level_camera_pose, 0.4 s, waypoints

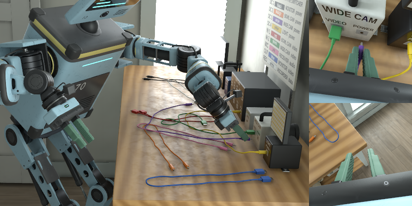R -172 526 1172, 65 71 -27, -39 0 -92, 30. L 343 632 1496, 70 71 0, 2 -2 -100, 11. Base. Camera 679, 1 33 94, 100 -4 0
R457631543565571473461500408030 L586658624570571500502498400011 B500500500

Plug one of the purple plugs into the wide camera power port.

L588658625570571500502498400000
